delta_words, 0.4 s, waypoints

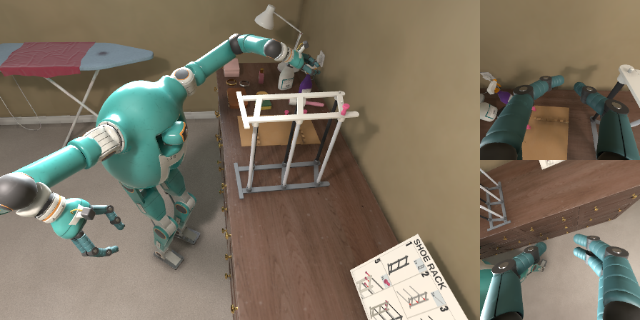R -282 658 356, 58 81 4, -11 14 -98, 42, tips 0 -30 146, 12 29 146, -12 29 146. L 356 627 1176, 87 43 24, 18 17 -97, 31, tips 0 31 146, 12 -2 145, -12 -32 147. Base. Camera 1105, 3 72 69, 100 -4 0

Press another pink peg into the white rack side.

R right 0 open 1t500500500i500500500m500500500 L left 22 down 97 away 112 tipnear 5 ccw 23 tipleft 1 open 1t500501500i500501499m500500500
